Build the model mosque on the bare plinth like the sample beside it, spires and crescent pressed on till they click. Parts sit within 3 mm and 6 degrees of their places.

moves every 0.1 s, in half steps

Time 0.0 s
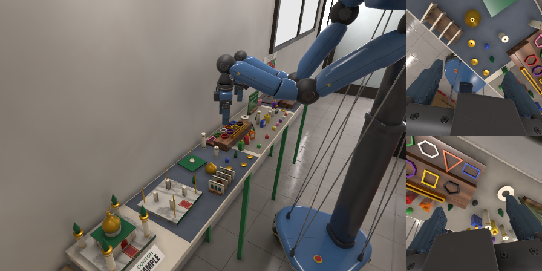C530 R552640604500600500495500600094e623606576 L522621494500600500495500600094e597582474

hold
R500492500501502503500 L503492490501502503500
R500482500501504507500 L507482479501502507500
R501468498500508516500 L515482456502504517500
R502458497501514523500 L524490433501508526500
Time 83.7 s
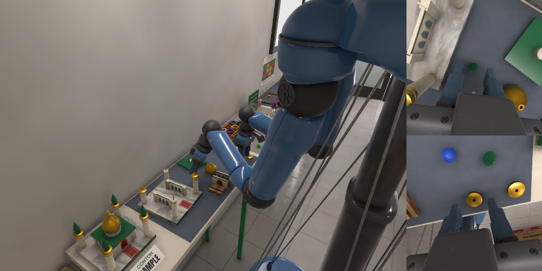C530 R549677501501600500560500580043e614634459 L489672469467594509529501596034e542631393

L500518500501500498500
L500538500
L500550500
L502552501
L503540499
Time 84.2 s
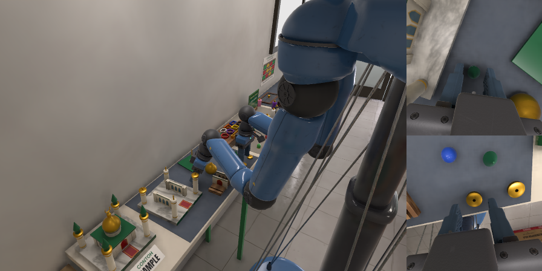C530 R549677501501600500560500580043e614634459 L489682469468594510529500596034e543631392

L501524498
L500510500
hold
L500500500
L500500500500500500466
hold
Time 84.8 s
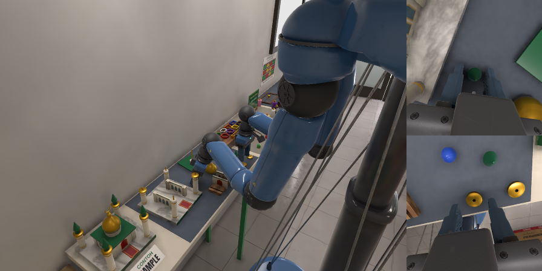C530 R549677501501600500560500580043e614634459 L489685469468594510529500596034e543632391

hold
hold
hold
hold
L500496500
L500480500
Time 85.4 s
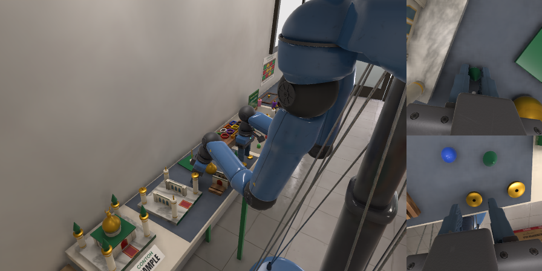C530 R549677501501600500560500580043e614634459 L489685469468594510529500596019e543632391

L498460499500502500500
L494434494500504500500
L485412489500504500500
L472408480500506500500
L459416470500506500500
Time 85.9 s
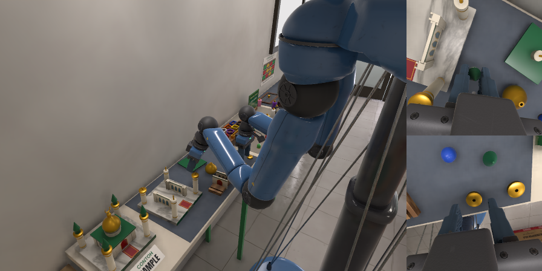C530 R549677501501600500560500580043e614634459 L486666467468594512532499595019e541631392

L442432456497506501500
L430450449497506501500
L421472444500506500500
L419488441500508500500
L418494438499508502500
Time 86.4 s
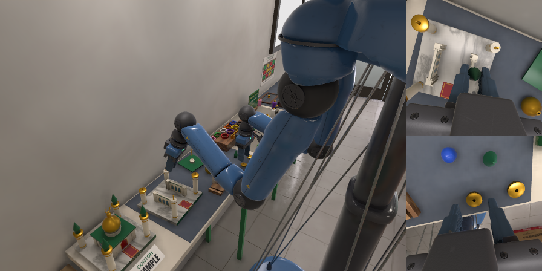C530 R549677501501600500560500580043e614634459 L464654451469594514540500592019e534630391

L418498438499506502500
L420500442499506502500
L423500445499506502500
L435504452500504500500
L450508463500502500500
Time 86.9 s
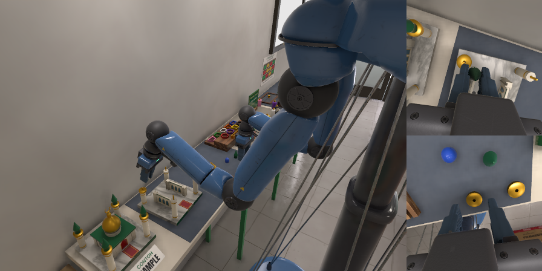C530 R549677501501600500560500580043e614634459 L444655436470594515544500590019e526629388

L470512476
L485512489
L495508497
hold
hold
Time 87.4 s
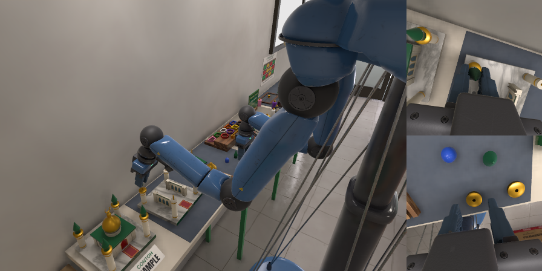C530 R549677501501600500560500580043e614634459 L441657434469594515544500590019e524628388

L501500498500502500500
hold
hold
L503508499
L504516500502498501500
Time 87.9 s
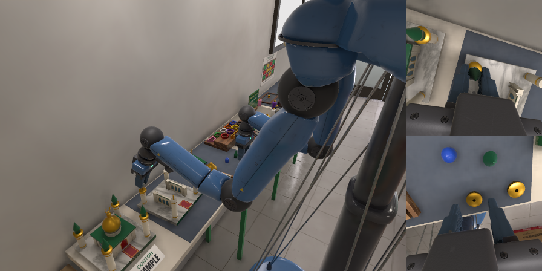C530 R549677501501600500560500580043e614634459 L441659434470594515545500589019e524628387

L504514500
L502510501500500500500
L497508501
L497506501
L500506500
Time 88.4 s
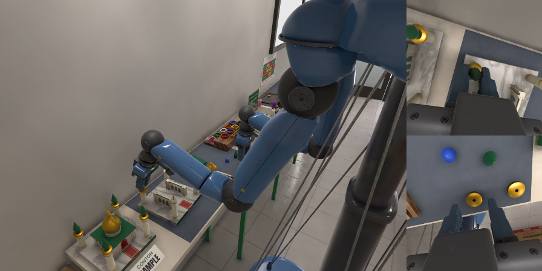C530 R549677501501600500560500580043e614634459 L441661434469594515545500589019e525629387

L500508500
L500510500
L501510498
hold
hold
